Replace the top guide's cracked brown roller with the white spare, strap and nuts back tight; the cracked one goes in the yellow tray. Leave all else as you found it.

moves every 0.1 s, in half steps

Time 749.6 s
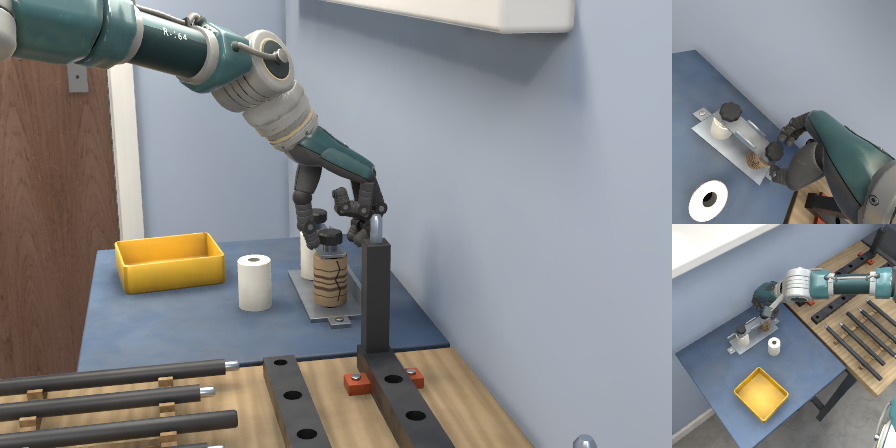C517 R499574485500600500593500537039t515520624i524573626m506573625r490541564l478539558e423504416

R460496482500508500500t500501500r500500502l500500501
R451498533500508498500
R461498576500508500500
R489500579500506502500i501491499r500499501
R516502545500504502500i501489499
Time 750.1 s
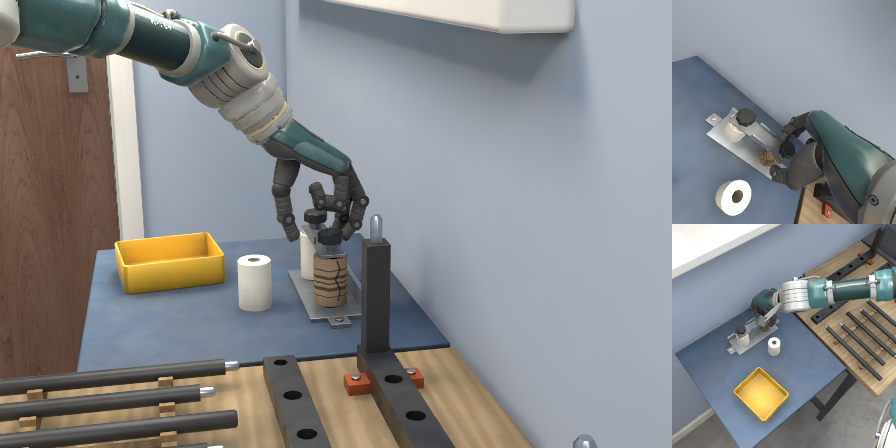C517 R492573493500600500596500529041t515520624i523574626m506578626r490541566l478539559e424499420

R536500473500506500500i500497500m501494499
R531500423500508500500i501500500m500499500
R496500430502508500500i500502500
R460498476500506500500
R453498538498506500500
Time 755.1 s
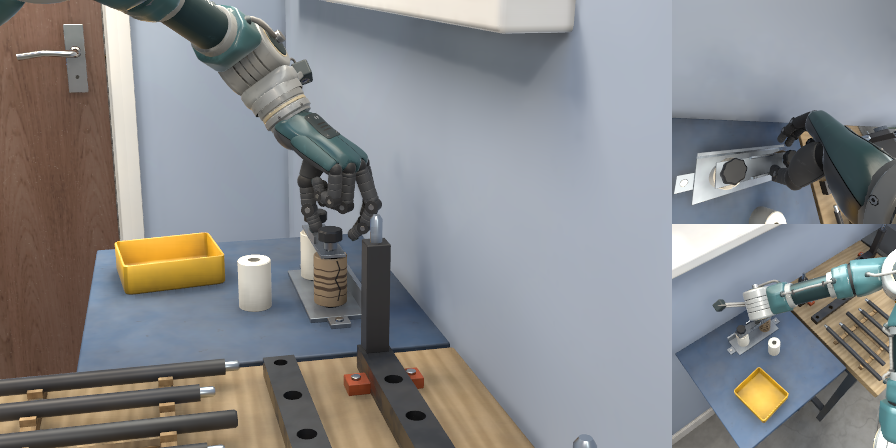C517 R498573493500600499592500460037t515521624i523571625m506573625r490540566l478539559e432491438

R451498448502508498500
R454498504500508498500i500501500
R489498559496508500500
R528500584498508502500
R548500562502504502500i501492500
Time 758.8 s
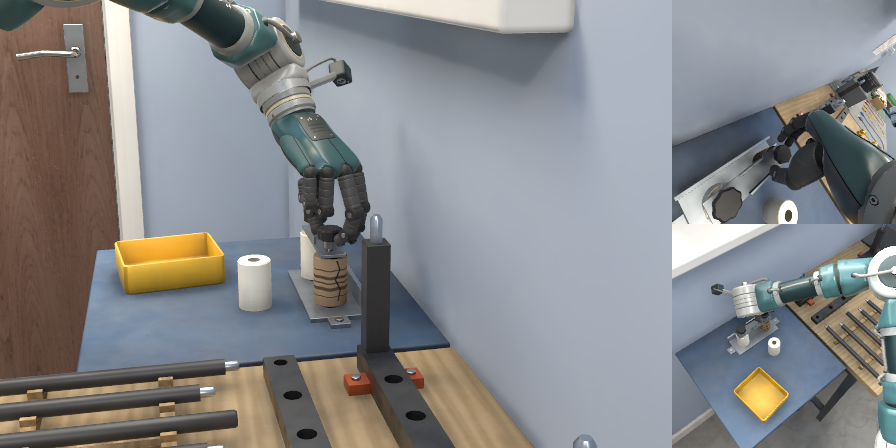C517 R497573490500600500564500423037t515521624i523573625m506572625r490540566l478539559e437492446

hold
Rt500502500i500496500m500498500
Rt500508500i500491500m500492500
Rt500503500i500497500m500498500
Rt500510498i500496499m500496499r500501499l501500499
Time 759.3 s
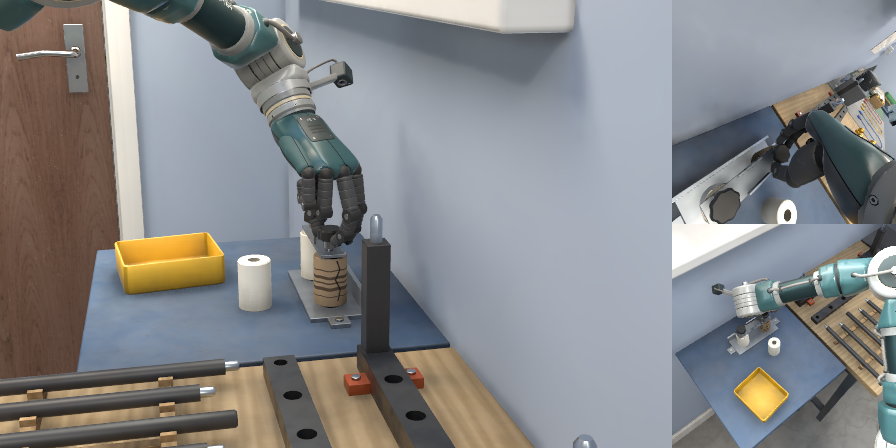C517 R497573489500600500563500423027t515526624i524567625m506568625r490540566l478539559e437492446

Rt500501500i500498500m500498500r500501500l501500500
Rt500498500i500496500m500496500
Ri500499501m500499501
Rt501513497i499496498m500496498r500500499l500500499
Rt502526492i498489496m499490496r500500497l500500497
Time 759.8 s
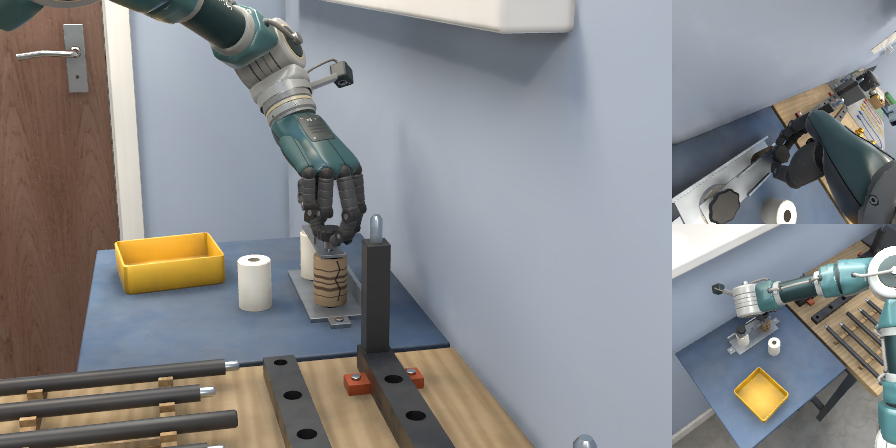C517 R497573489500600500563500423024t515526624i524565625m506566625r490541566l479539559e437492446

Rt503534487i498485494m499486493
R498498500500496498500t504531488i498485495m499486494r500500497l501500497
R498498500500468500500t504531487i498483494m500484493r500500497l501501498
R498498500502438500500m500485494l501501498
R498498500502424500500r500500497l500500498
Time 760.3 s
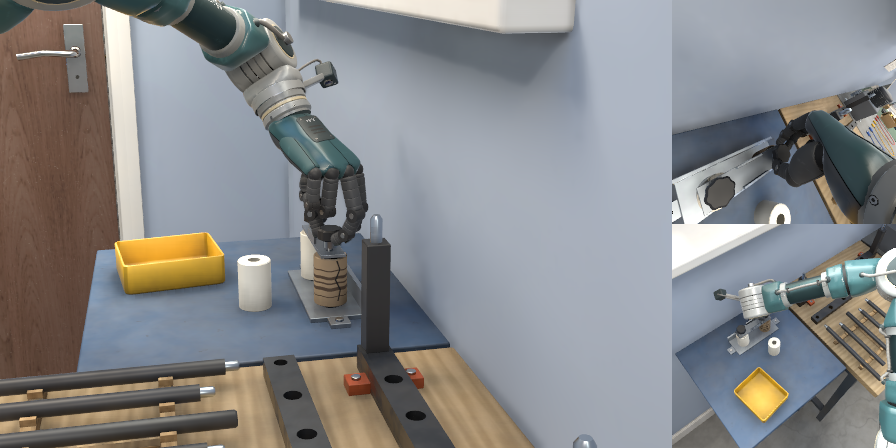C517 R497573490499600500579500439021t515529624i524564625m507565624r490541561l479540555e435493440

R498498500502422500500l500500498
R500498502500420498500t503532487r500501497l500500498
R498498502502420498500
R498498502502420500500i498485495r500501498l500501498
R500498502502420500500
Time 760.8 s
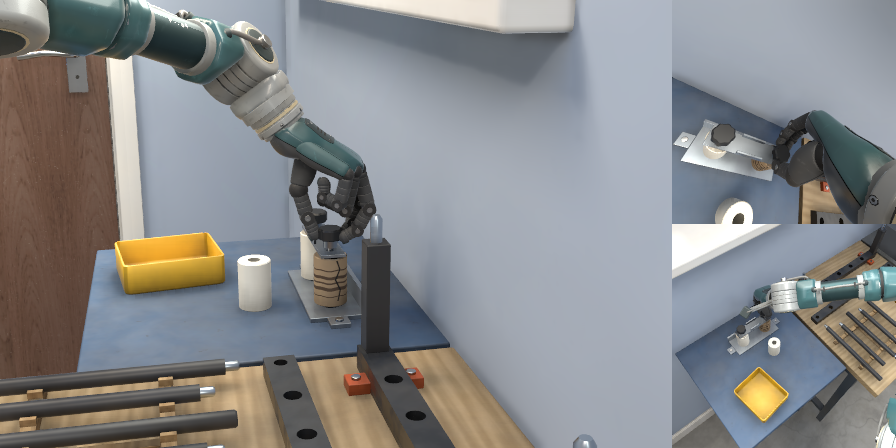C517 R497573489499600500600501507021t515529624i524564625m507564624r490541558l479540552e427504420

R498498502502420498500r499501498
R498498502502420498500
R500498502502422500500
R500496504502424500500
R498496504502424500500
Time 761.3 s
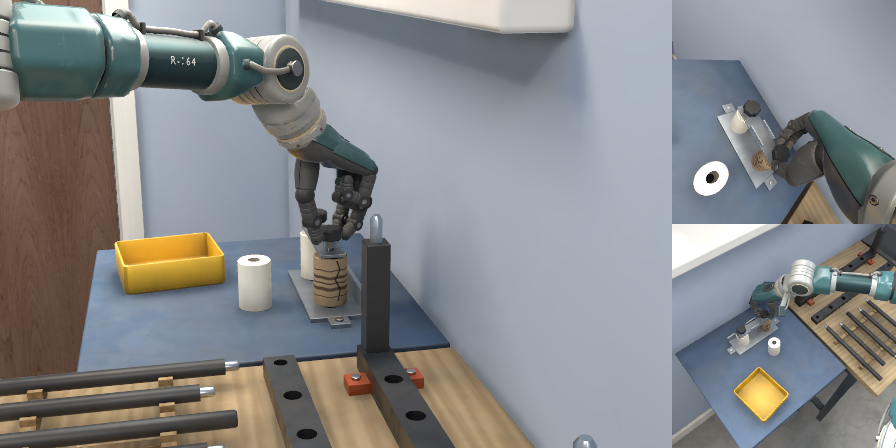C517 R497573489500600500571501571021t516528624i524563625m507564624r490542556l478541551e424514413

R498496504502422500500
R498496504502422500500
R498496504502424500500
R499494506502446500500
R499492506502476500500
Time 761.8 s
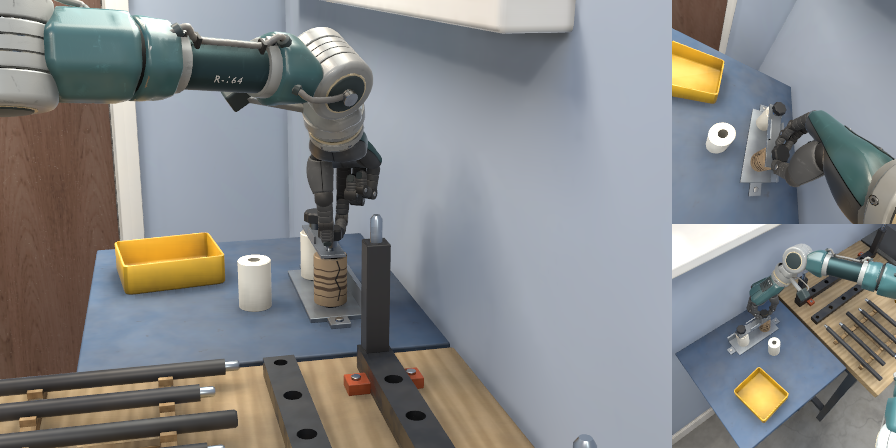C517 R497573489500600499515501599021t516528624i524563625m507564624r490542556l478541551e430514419

R496490504
R496488504
R496490504
hold
hold
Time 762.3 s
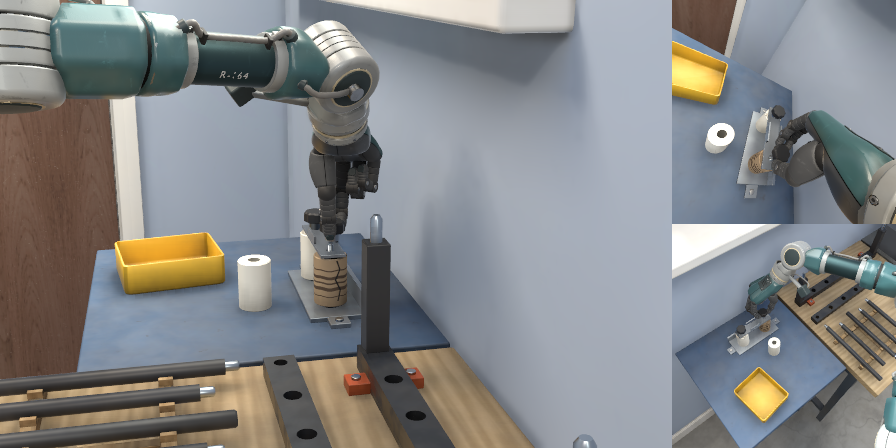C517 R497572490500600500512500599020t516529624i524564625m507564624r490542556l478541551e430514420

hold
hold
hold
R494498501
hold
hold
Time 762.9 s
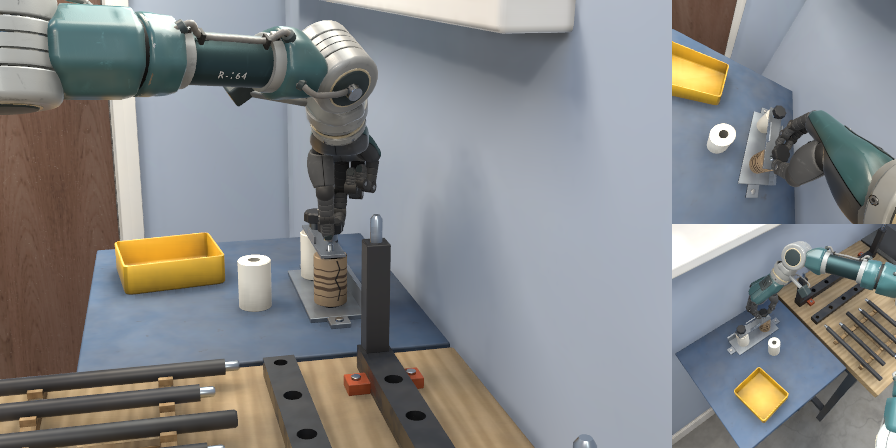C517 R497572489500600500512500599020t516529624i524564625m507564624r490542556l478541551e430514419

hold
R496490500500506500500t502531487i497486495m499487495r500501500l500501500
R494480499500514500500t501528489i497487496m499489496
R490478495500526500500t501526491i498488497m499490496
R483482487500534500500t502524492i498489497
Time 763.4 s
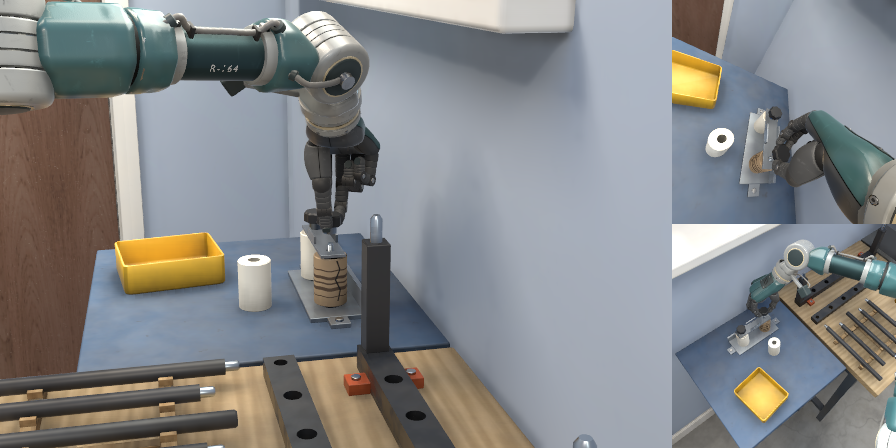C517 R496569489500600500523500597021t515529624i524564625m506565625r490543556l478542551e428514417

R474490480498538500500t502522492m500490496
R468498475498538500500t502521493i498489496
R461510471500538500500
R459520470500538500500t502520493
R461528471500538500500
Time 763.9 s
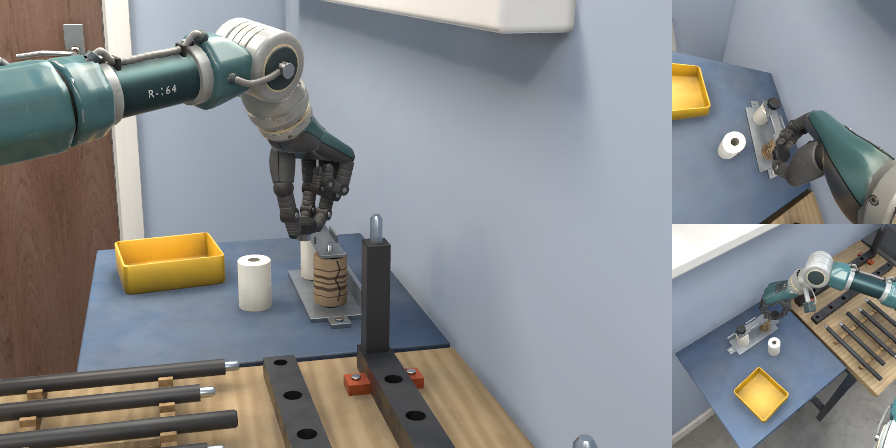C517 R488570482500600501555500584021t515529624i524564625m506565625r490543556l478542551e418531405

R463534473498538500500i499490497m499491496e462598479
R468540475498538500500
R472544478498538500500
R478546484498538500500t502520494
R483548489498538500500
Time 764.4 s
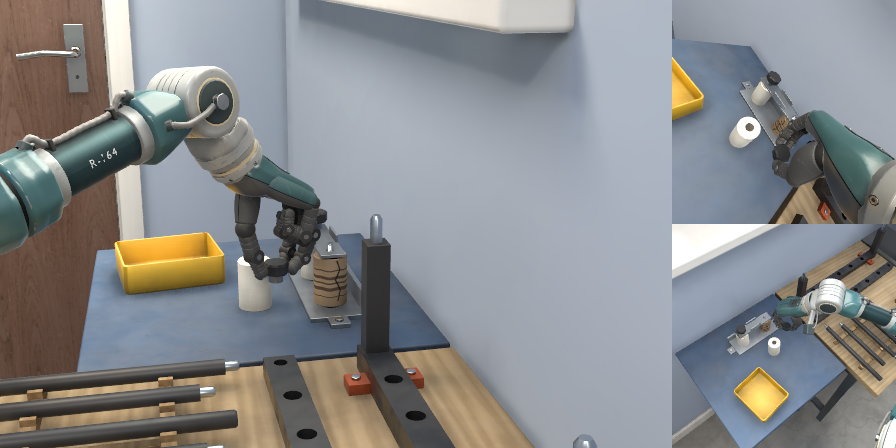C517 R481581476500600500580500560021t515529624i524564625m506565625r490543556l478542551e408552401

R489546493500538500500
R494542497500538500500
R496534500500538500500
R498528502498534500500
R498520500498522500500
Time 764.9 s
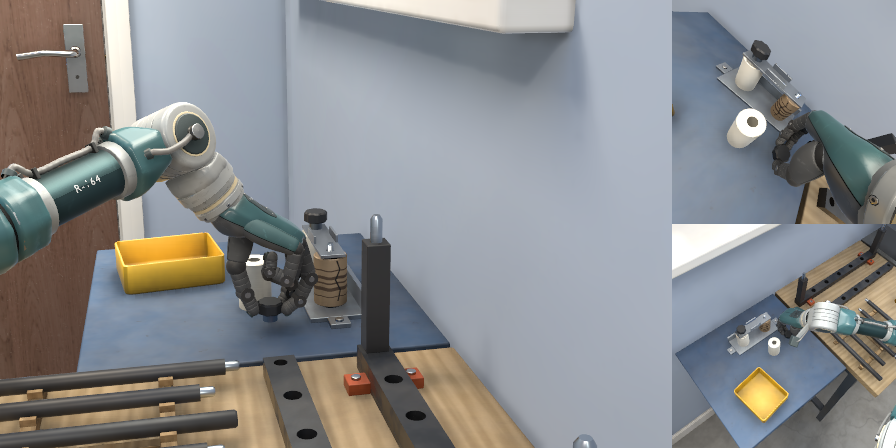C517 R479592475500600500596500529021t515529624i524564625m506565625r490543556l478542551e407554401

R498514500
hold
hold
hold
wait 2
R500500502
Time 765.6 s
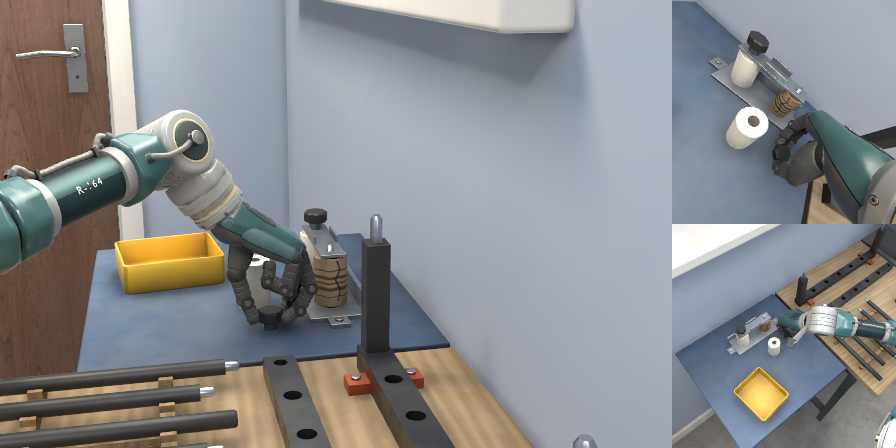C517 R479594475499600500597501526021t515529624i524564625m506565625r490543556l478542551e407553401

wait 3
Rt501510498i499495499m500496499
Rt499500500i500499500m500499500
Rt500499500i500501500m500501500
Rt500499500i500502500m500502500
Rt500499500i500503500m500502500
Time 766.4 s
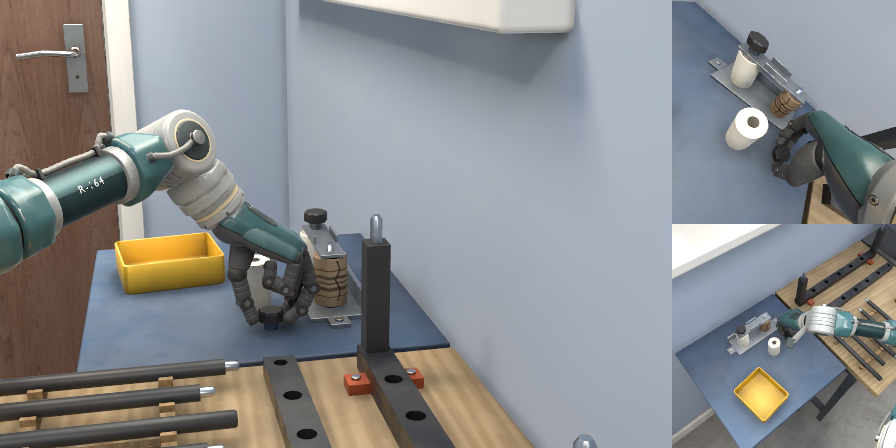C517 R480594475499600500597501526025t514526624i524566625m506567625r490543556l478542551e408553401

Rt500498500i500503500m500503500
Rt500494500i500506500m500506500r500499502l501498502
Rr500498506l500499503
Rt501496500r500499505l501498506
Ri500502500r500499503l500499504
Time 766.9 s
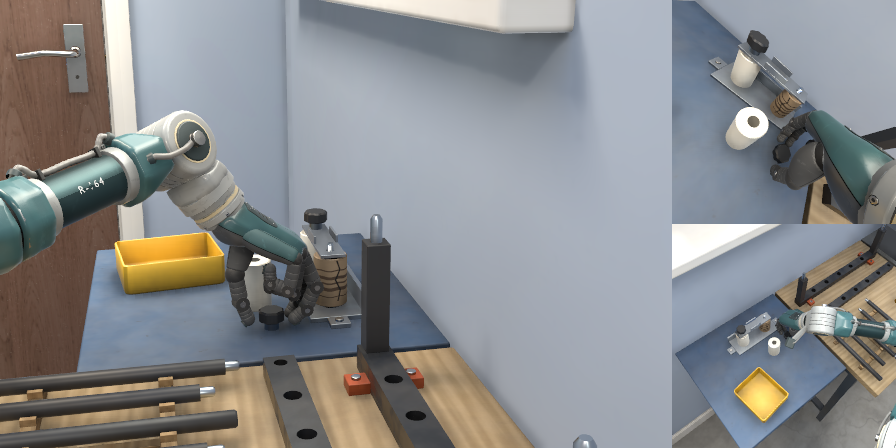C517 R480594475499600500597501526037t514521624i524572625m506573625r490541561l478540554e408553401

Rm501500500r500500502
R498496502r500500502l500500502
R498488502500502498500r500500502
R496474500500504498500r500500502
R498458502500514500500r500500502l501500501
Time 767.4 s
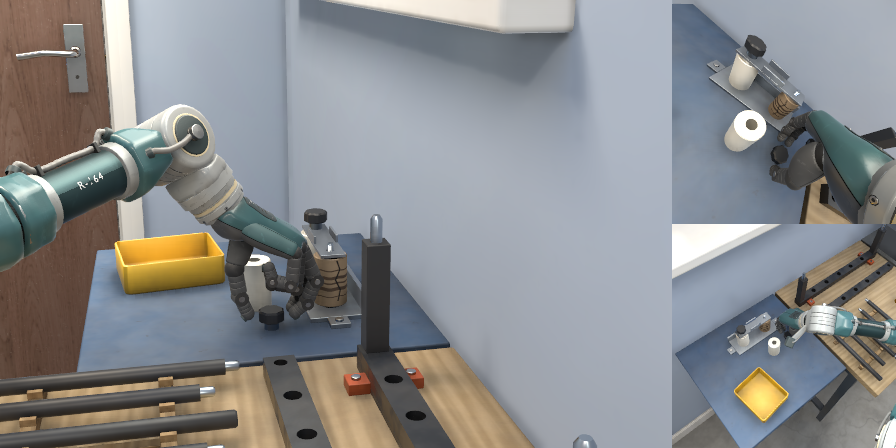C517 R480591475500600500597500525038t515520624i524573625m507573625r490541564l478540558e408553401

R499446508500526500500
R504436520500534500500r500499501l500500501
R509434533500536500500r500499501l500499501
R514436547498536500500e561320549
R517444557498538500500e557326575
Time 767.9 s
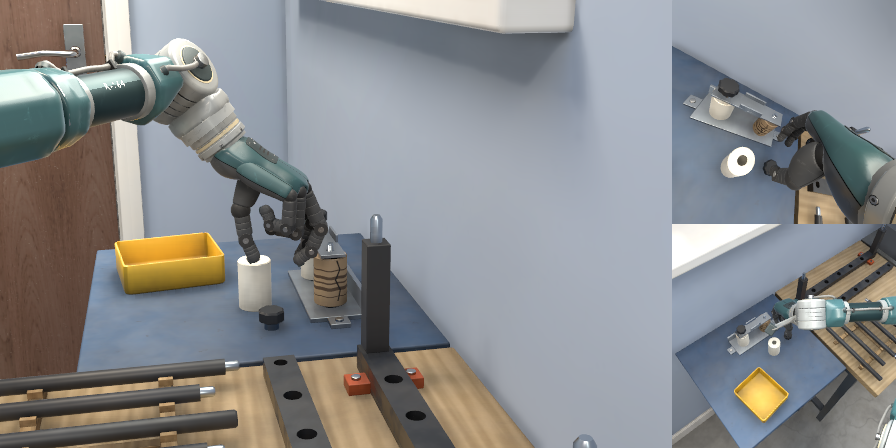C517 R482575481500600500600500496038t515520624i524573625m507573625r490540566l478539560e420523407

R518456567500536502500e553358596
R520460570500536500500
R521468572500536500500
R523478574500536498500
R521490572500536498500
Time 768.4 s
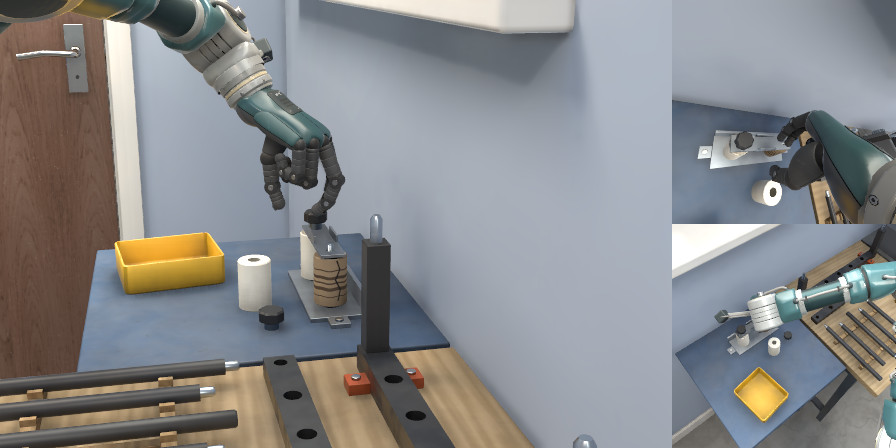C517 R488566500500600500593500463038t515520624i524573625m507573625r490540566l478539560e433494436

R518502569500536500500
R515516553500536500500
R509528533500536498500
R501534516500532498500
R498530504500520500500
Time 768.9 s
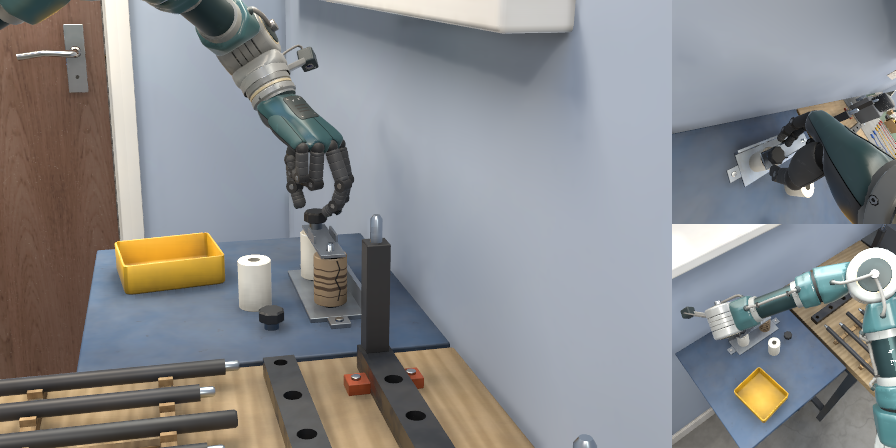C517 R492572512500600500576500435038t515520624i524573625m507573625r490540566l478539560e440491459

R498520498500510500500
R498508498
hold
R496502500500500500500
Rt500506500i500494500m500496501
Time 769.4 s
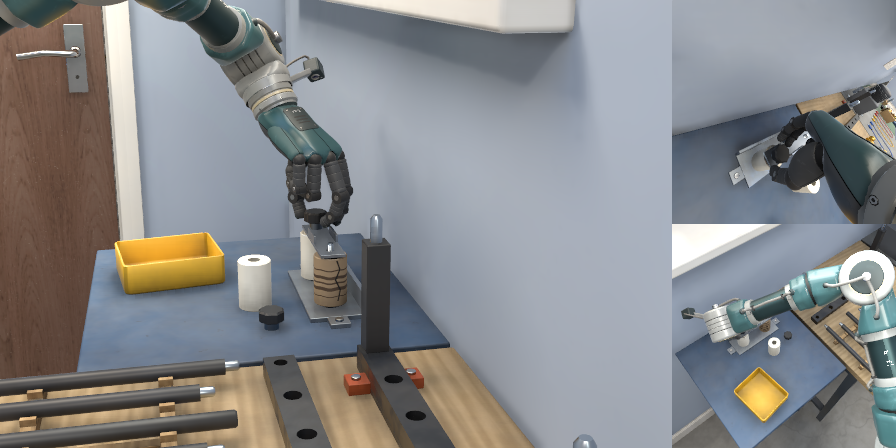C517 R492574512500600500573500432038t515520624i524573625m507572624r490540566l478539560e441492460

Rt500511500i500489500m500490501
Rt500503500i499498500m500500501
R498498502t501514497i499493499m499494498r500501498l500501498
Rt502525491i498489496m499490495r500500497l501500497
Rt504534486i498483494m499484493r500500497l501501497
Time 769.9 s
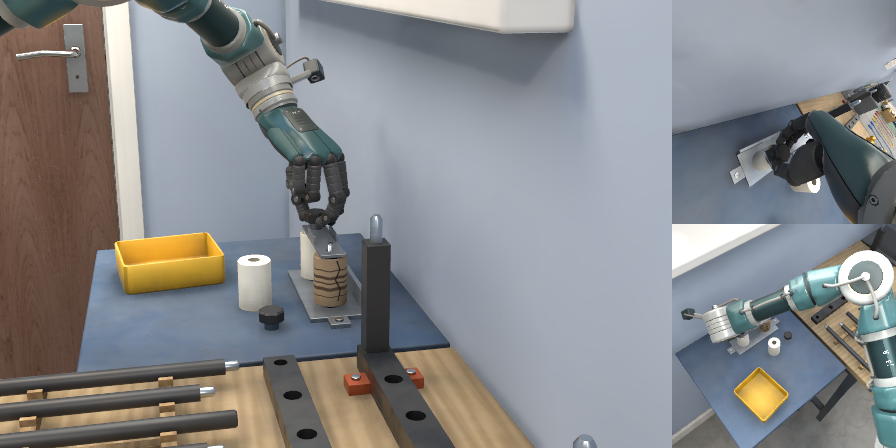C517 R492575512500600500573500432021t515529624i524565625m506566624r490540564l479539557e441492461

Rt504532487r500500497l501501497
Rt504532486i498484494m500485494r500500497
Rr500500497l500500498
Rr500500497l500500498
Ri497484495m499485494l500500498
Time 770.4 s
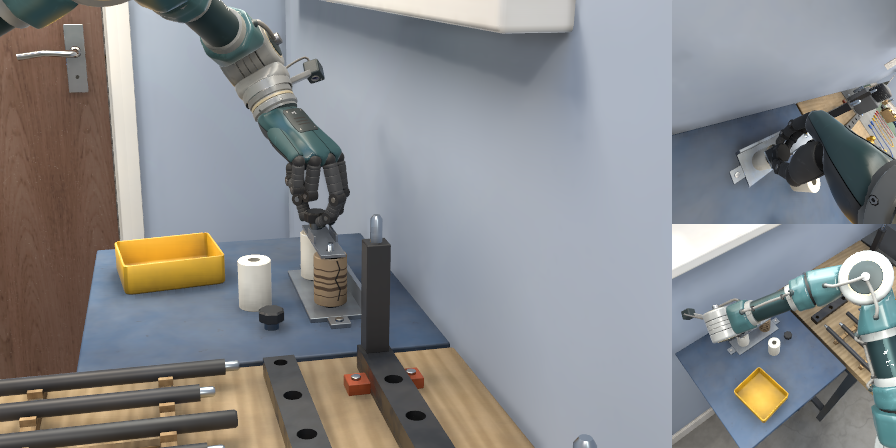C517 R492575512500600500573500432021t515530624i524565625m507565624r490540559l479540554e441492461

Rr500501497l500501498
hold
R500498500500480500500
R498498498502442500500t504532486r500501499l500501499
R498498498502410500500
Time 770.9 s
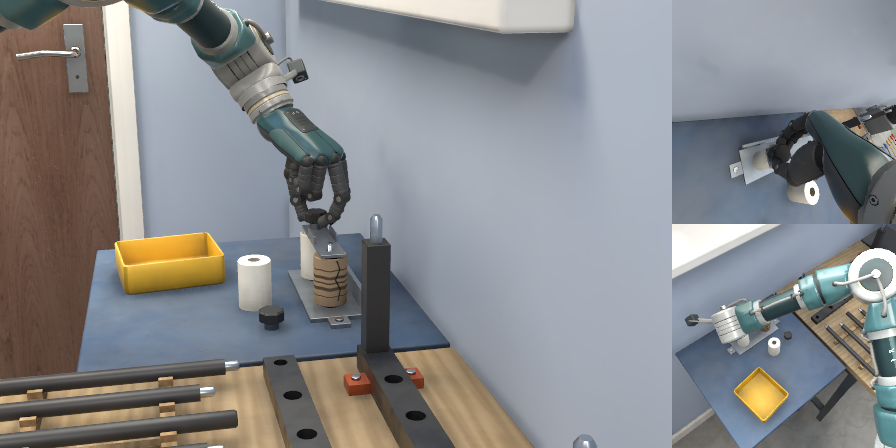C517 R492575512500600500589500454021t515530624i523565625m506565625r490541557l478541552e440493455

R500498500502394500500
R500498500502388500500r499501499e478544392
R498498502502390500500
R498496502502416498500t501518495i499492498m500493498
R500496502502458498500t499500500i500499500m500499500r501499500e489516471
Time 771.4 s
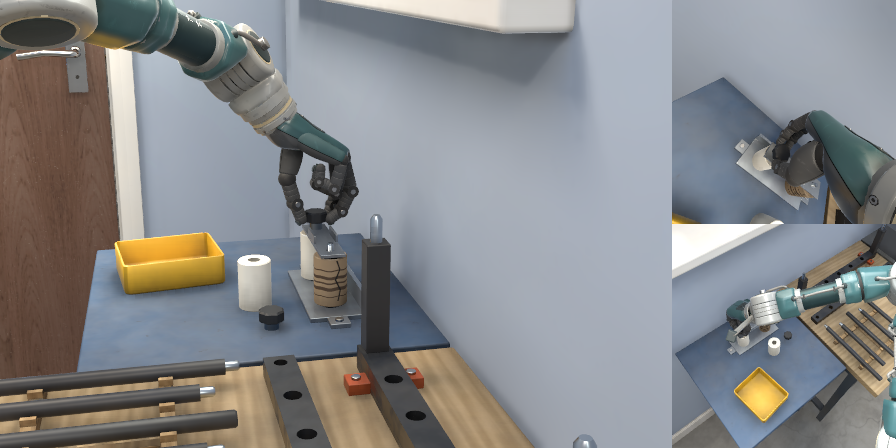C517 R492575512500600500593500537022t516528624i523565625m506565625r490542556l478542551e434501432

Rt500499500i500501500m500501500
R498498502t500499500i500502500m500502500
Rt500500499i500503500m500503500
R496498500500498500500t500500499i500503500m500503500
Rt500494499i500506500m500507500r500499502l501498502
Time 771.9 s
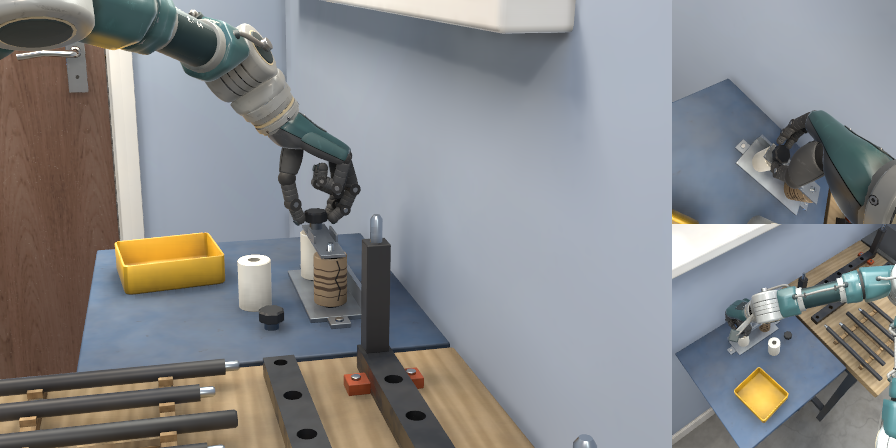C517 R492574512500600500592500539029t515525624i523568625m506568625r491541556l478542551e434501431

Rt500493500m500505500r500499506l500499503
Rt500495500m500504500r499499505l500498506
Rt500499501
R501498488500502500500r500500502l500500503
R509494469500506500500r500500502l501500502
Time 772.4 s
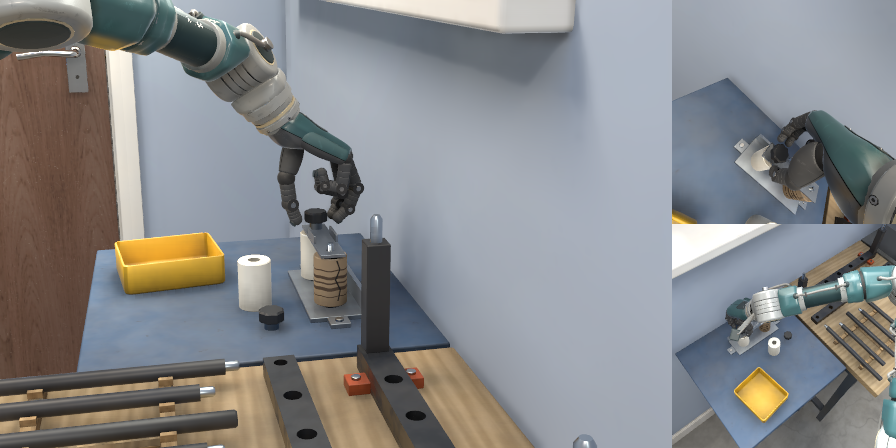C517 R493574510500600500592500538039t515519625i523573625m506573625r490540563l478540557e433501430

R500492460500508500500t500501500r500500502
R473494466500508500500r500500502
R452498504500508500500r500500502l500500501
R451498561500508500500r500500502
R472500585498506500500
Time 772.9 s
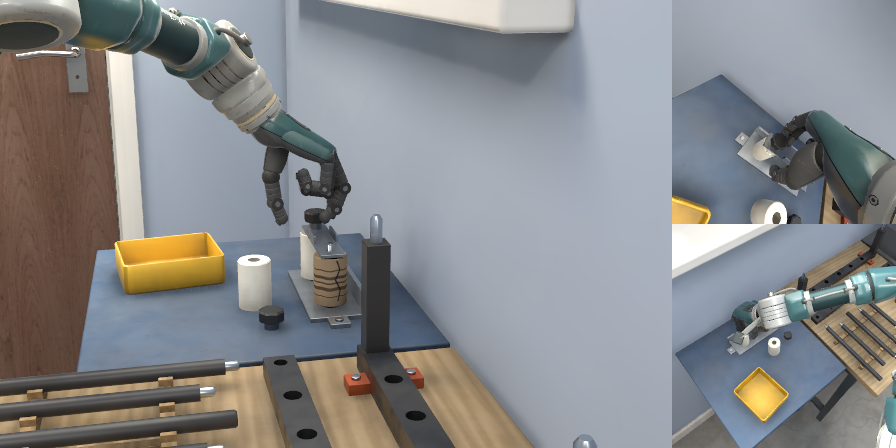C517 R488573510501600500596499529046t515520624i523583626m504579626r490540566l479539559e432501428

R504502568498504500500i502486499
R527502510500504502500i501493499m502490499
R537498440502506500500i501499500
R515498418502508500500i500501500m500499500
R475500448500508500500m500501500
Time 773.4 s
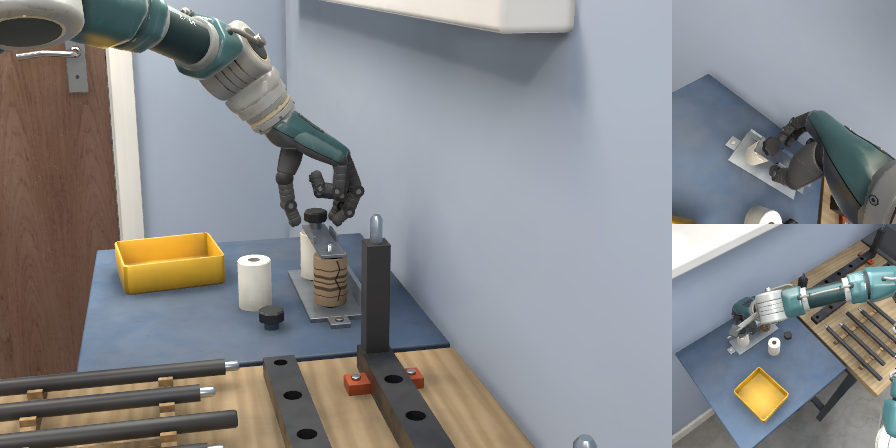C517 R492573505500600501597500524037t515520624i524573625m506573625r490540566l479539559e432501429

R455498510498508500500
R458498568498508500500
R480500588500506500500m500492499
R508502566500504502500i503488500
R528502503500504502500m501488498
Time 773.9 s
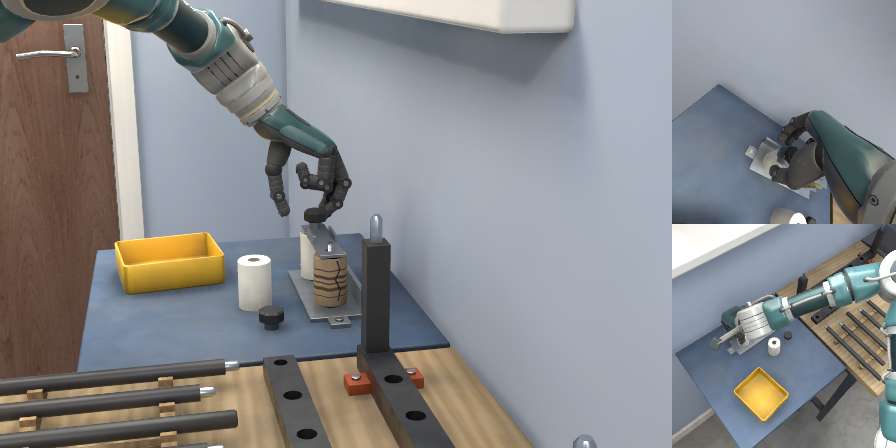C517 R489573518500600500598500517038t515520624i524573625m506573625r490540566l479539559e436495440

R530500437500506500500i500499500m501496499e490530451
R505498419500508500500m500501500
R470498453500508500500
R455496514500506498500i500501500
R464502572498508500500
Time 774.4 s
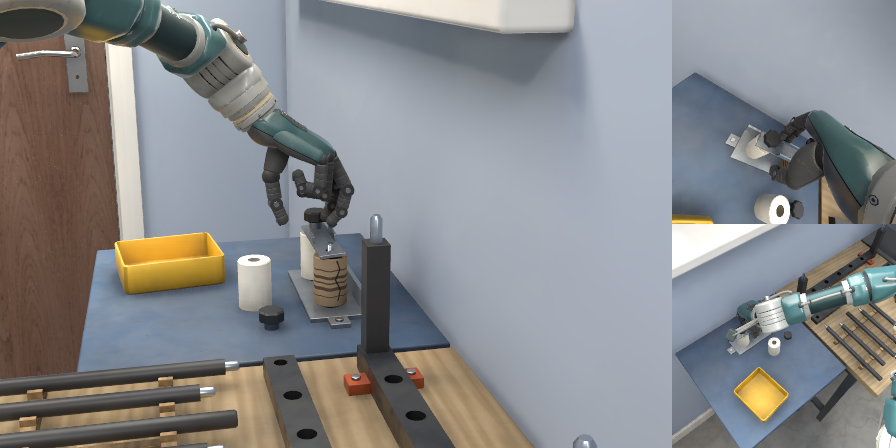C517 R488573507501600500600499509045t515520624i522579626m506582627r490540566l479539559e432499430

R488504589500506502500m500490498
R516502565498506502500i501489499m500490498
R528500499500506500500i500495500m501488498
R522498434502506500500i500499500m500497499
R495498418502508500500m500501500
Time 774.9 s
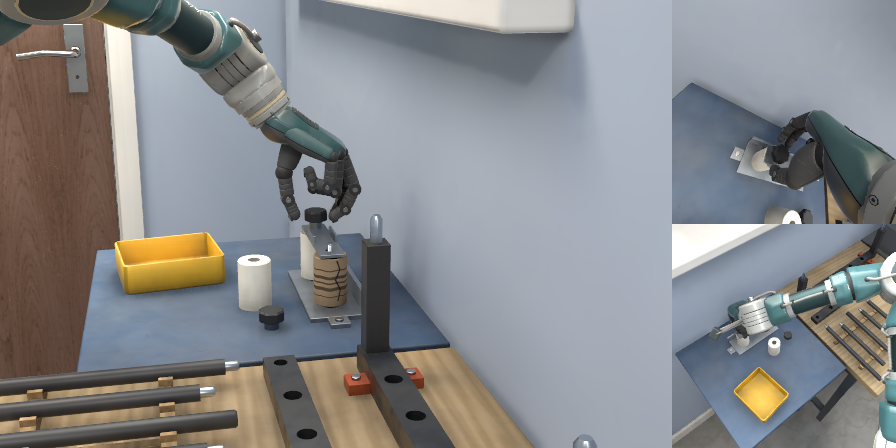C517 R492573509500600500600500503037t515520624i524573625m506571624r490540566l479539559e435496438

R464498455500508500500i500501500m500503501
R458498520498508500500
R475498577498508500500
R502500590500506500500
R526500562500504500500i502488499
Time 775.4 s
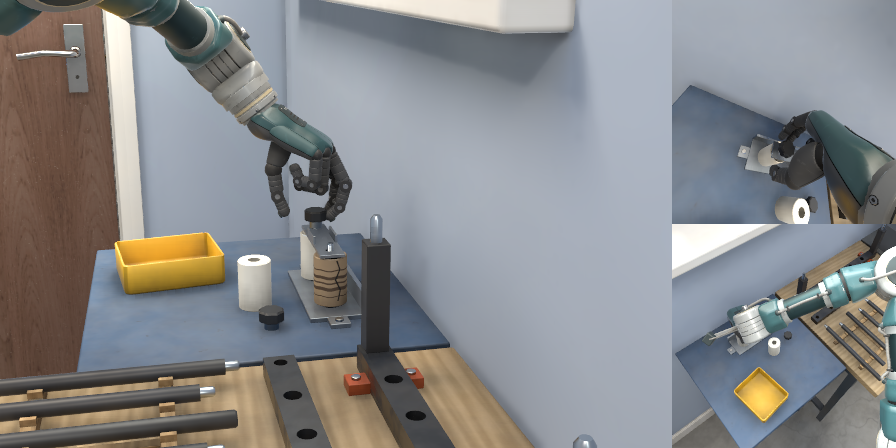C517 R489573517500600500600500495042t515520624i523575626m505579626r490540566l479539559e436493444

R526500500500504500500i501493499m501491498e508514499
R514498430502506500500i500499500m501496499
R487498419502508500500m500499500
R458498460500508500500
R458500524498508500500
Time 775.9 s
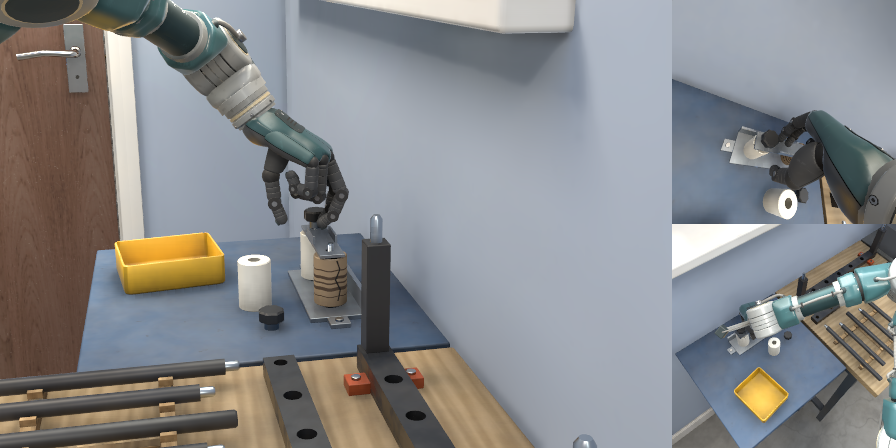C517 R487573506500600500599500488038t515520624i523574625m506573625r490540566l479539559e434496435

R485498578498508500500
R514500587500506500500
R533500559500504502500i503488499
R526500498500504502500
R506496429502506500500i501499500m501497499
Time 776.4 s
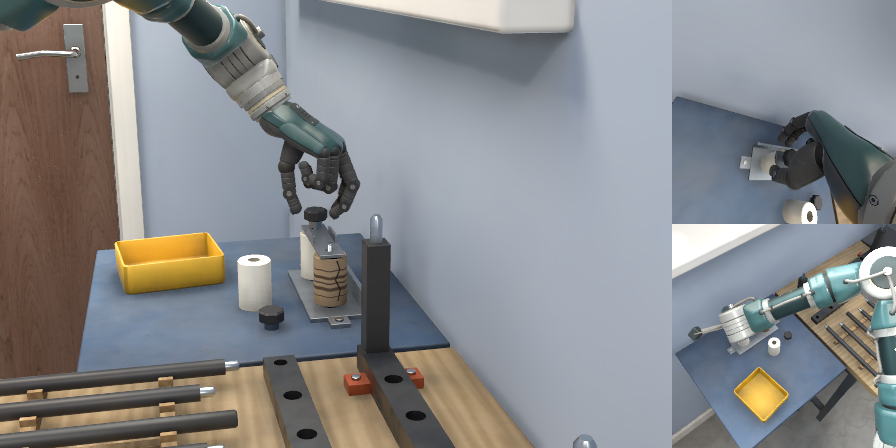C517 R492573516499600499598500482038t515520624i524572625m506573625r490540566l479539559e438493450

R477498420502506498500
R454498462502506498500i500501500
R462498528498508500500m500501500
R493498581498508500500
R524500588500506500500i501497500
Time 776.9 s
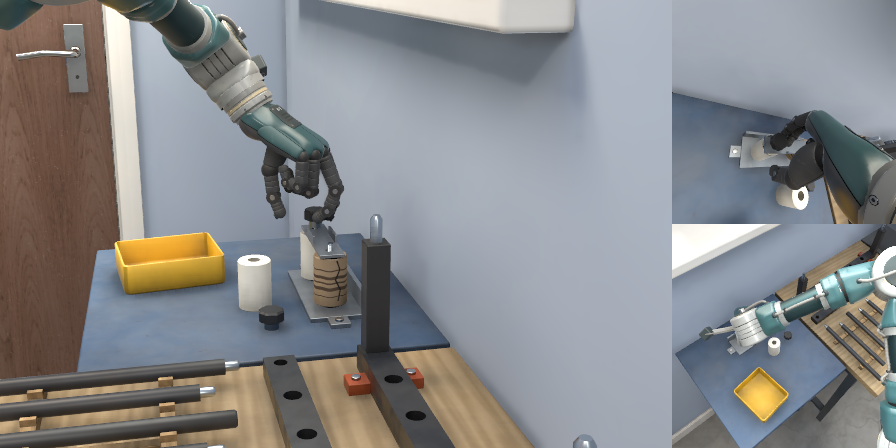C517 R488573513501600500596499473045t515520624i523582626m505579626r490540566l479539559e436492446

R539500555500504502500i502488500
R525500492500506502500i501495500m501491499
R497498426502508500500i500499500e488518429
R469498422502506498500i500501500m500499500e481516421
R451498468500506498500
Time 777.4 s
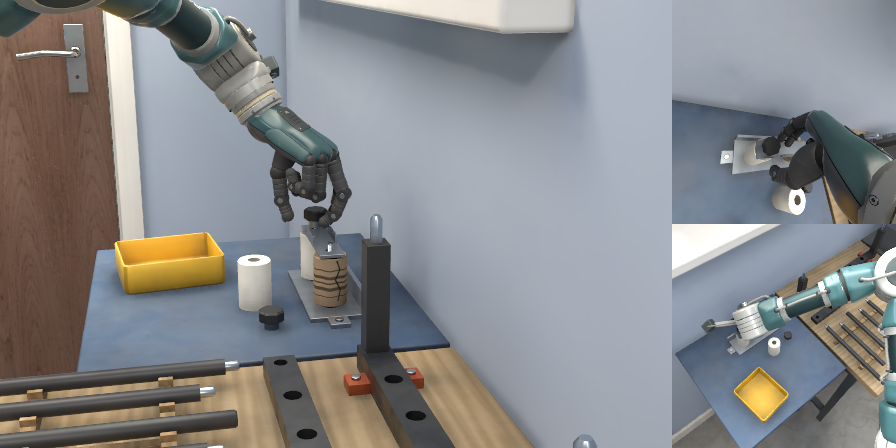C517 R488573506500600501595500468038t515520624i524573625m506573625r490540566l479539559e436493443

R465498533498508500500
R501498582498508500500
R532498583500506500500
R545500548502504500500i503488499
R525500488502506500500m501491499
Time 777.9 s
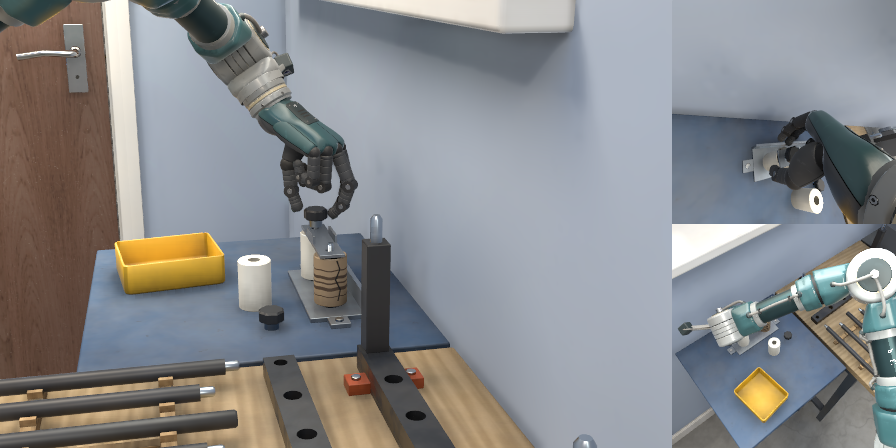C517 R493573519500600500592500461039t515520624i524573625m506574625r490540566l479539559e439491457

R490496429502506500500i500499500
R459496427502506500500
R448498475500508500500m500501500
R469500535498508500500m500501500
R511500579498508500500
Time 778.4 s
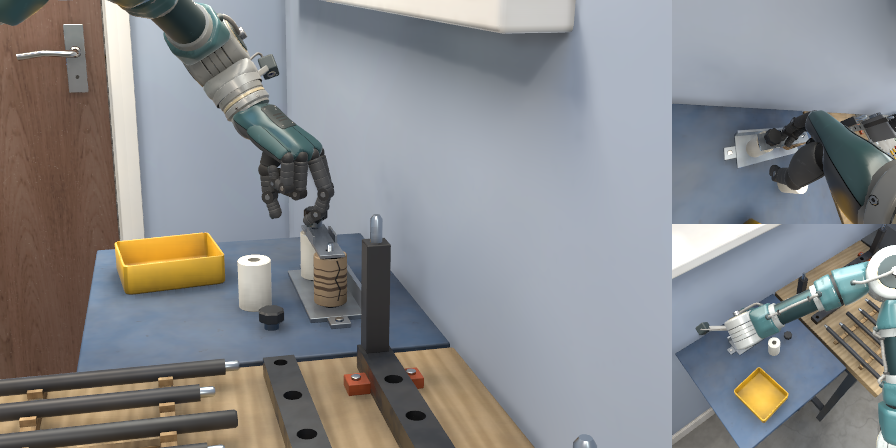C517 R486573510500600499588500453041t515520624i521579626m506573625r490540566l479539559e437491450

R541500579500506500500
R548500544500504500500i503489499
R523500484502504500500m501491498
R482496429502508500500i500499500e492510428
R452496432502508500500i500501500m500499500
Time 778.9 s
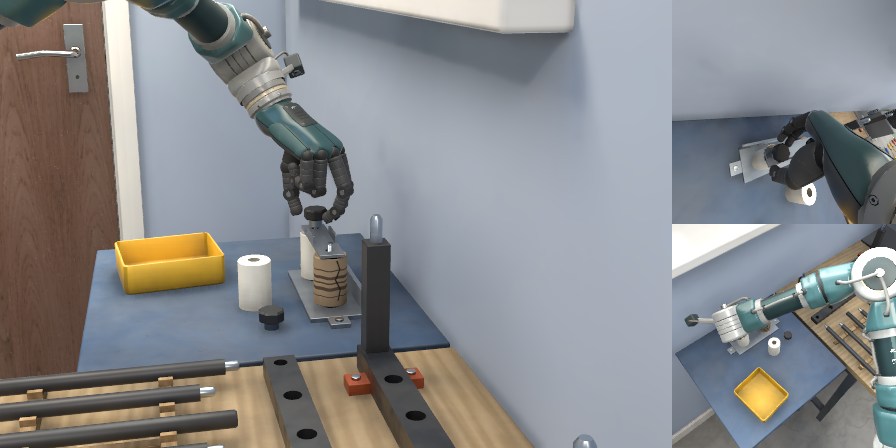C517 R490573510500600500585500448038t515520624i524573625m506573625r490540566l479539559e439491454

R446498481500508500500
R473500539498508500500
R519500579498506500500e525512578
R549498572500506500500i501496500e528528566
R553502533502504500500i501487500e521528528
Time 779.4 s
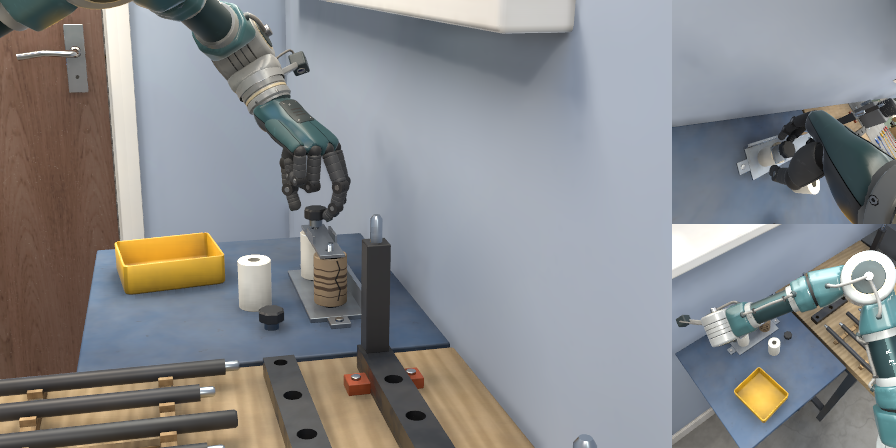C517 R492573518500600499581500441042t515520624i524575625m505579626r490540566l479539559e441493460

R536502501502504500500i500495500
R515498489i500499500m501496499
R501496494i500501500m500499500
Ri500501500
Rm500501500
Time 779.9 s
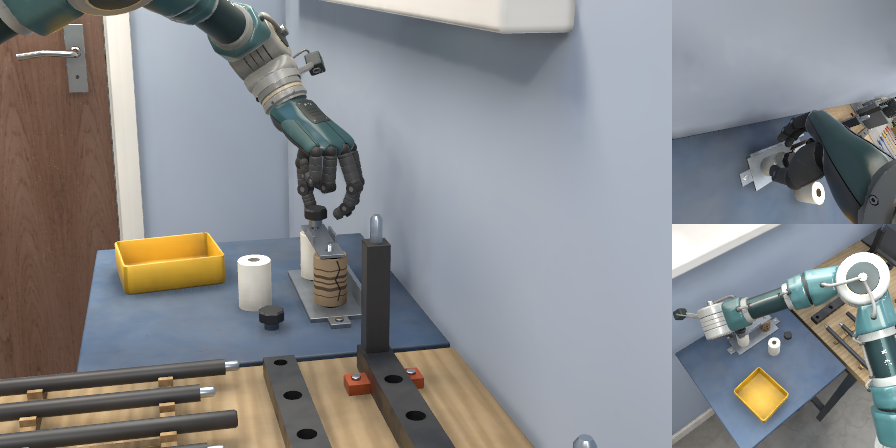C517 R496573517500600500580500440038t515520624i523573625m506573625r490540566l479539559e442495461

hold
R491498495
R469498463500502500500
R446498437500506500500
R440498463500508500500
R455498514500508500500
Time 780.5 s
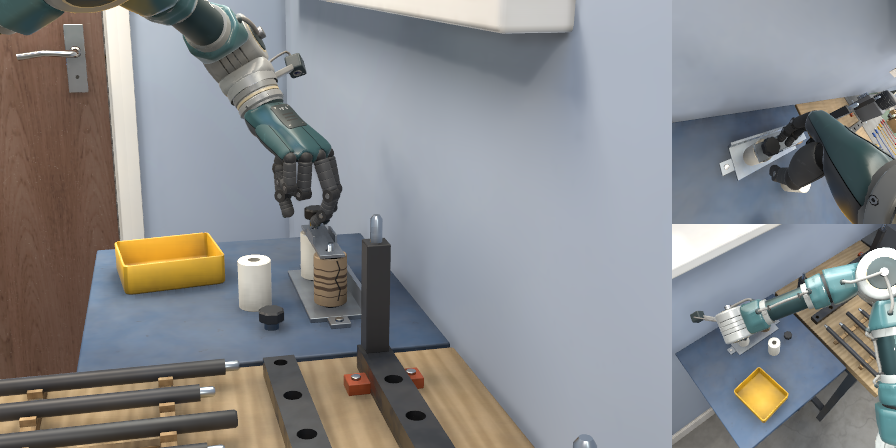C517 R487573508500600501578501438038t515520624i523573625m506573625r490540566l479539559e439493452

R499500560498508500500
R545500574498508500500
R559500549502506500500i502491499
R545500506502506500500i501490499m501493499
R509500467500518500500i500498500m500493499
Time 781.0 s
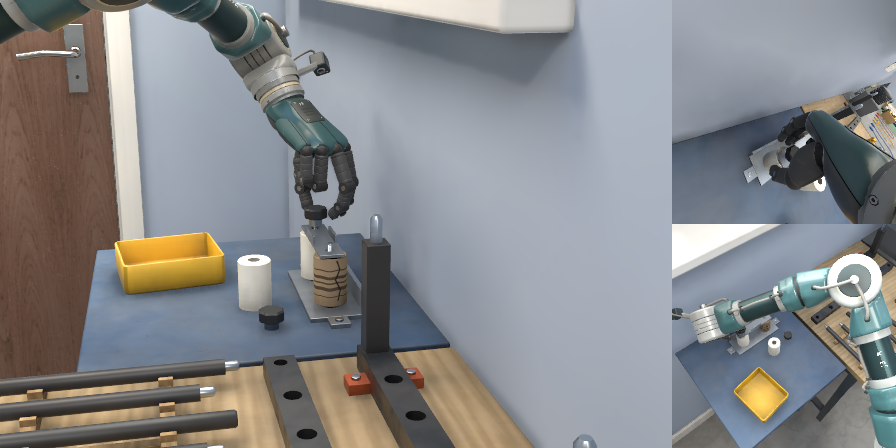C517 R495573518500600499573500432038t515520624i523572625m506574625r490540566l479539559e442494465

R478500456500528500500i500501500m500498500e500508478
R476500474500520500500m501500500
R489500493m500501500
hold
Rt500503500i500498500m500497500
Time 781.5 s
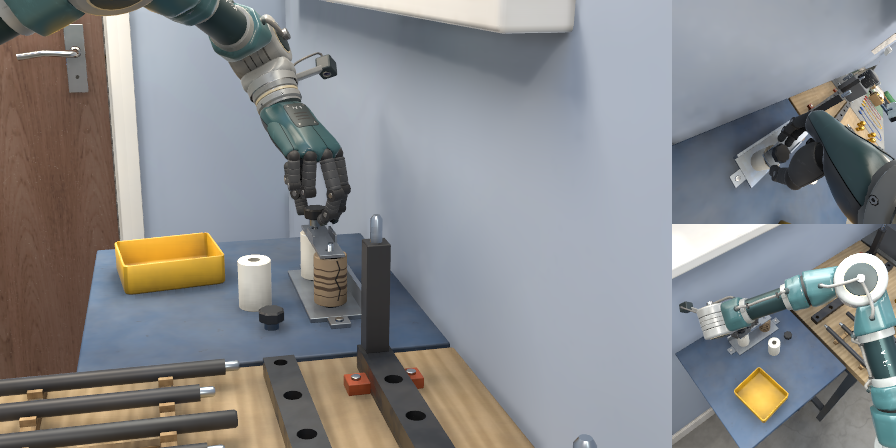C517 R492573512500600500563500422038t515520624i523573625m506573625r490540566l479539559e442495462

Rt500508500i500493500m500491500
Rt500511500i500489500m500489500
Rt500509499i500497500m500497499r500500499
Rt501518494i499493498m499493496r500500497l500500498
Rt503528489i498489496m499488494l501500497
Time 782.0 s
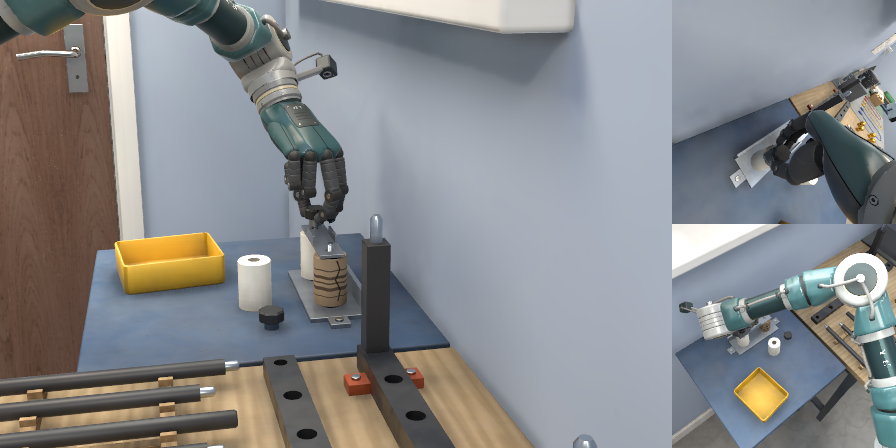C517 R492573512499600500563500423023t515529624i524566625m506566625r490540565l479539559e442495462

R498498500500496498500t503529488i498487496m499486494r500500497
R500498498502468498500t503530487i498486495m500486494r500500497l501501498
R500498498502438500500m500485494r500500497l500500498
R500498498502424500500m500486494r500500497l500500498
R500498500500420500500r500500497l500500498
